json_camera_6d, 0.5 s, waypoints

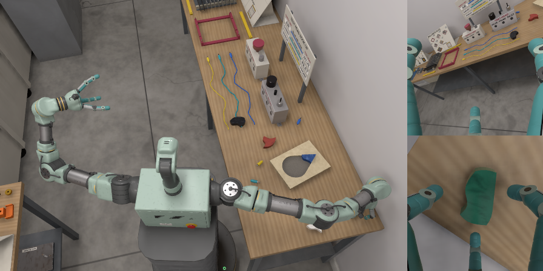R 724 337 1556, 5 52 85, -48 -73 48, 95, tips 0 -55 147, 48 28 146, -48 28 146. L -459 -183 1478, 86 -29 42, 47 77 -42, 142, tips 0 82 147, 71 -41 147, -71 -41 147. Base. Camera 1575, -5 -52 -85
{"right": {"position": [0.724, 0.337, 1.556], "rotation": [-0.874, 0.434, -0.218, -0.484, -0.735, 0.476], "gripper": 0.095, "thumb": [0.000, -0.055, 0.147], "index": [0.048, 0.028, 0.146], "middle": [-0.048, 0.028, 0.146]}, "left": {"position": [-0.459, -0.183, 1.478], "rotation": [0.202, -0.563, -0.801, 0.473, 0.772, -0.424], "gripper": 0.142, "thumb": [0.000, 0.082, 0.147], "index": [0.071, -0.041, 0.147], "middle": [-0.071, -0.041, 0.147]}, "base": [0.000, 0.000, 0.000]}

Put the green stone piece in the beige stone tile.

{"right": {"position": [0.725, 0.335, 1.567], "rotation": [-0.867, 0.445, -0.223, -0.495, -0.726, 0.478], "gripper": 0.086, "thumb": [0.000, -0.052, 0.147], "index": [0.043, 0.025, 0.146], "middle": [-0.044, 0.025, 0.146]}, "left": {"position": [-0.459, -0.183, 1.477], "rotation": [0.201, -0.563, -0.802, 0.473, 0.773, -0.423], "gripper": 0.142, "thumb": [0.000, 0.082, 0.147], "index": [0.071, -0.041, 0.147], "middle": [-0.071, -0.041, 0.147]}, "base": [0.000, 0.000, 0.000]}
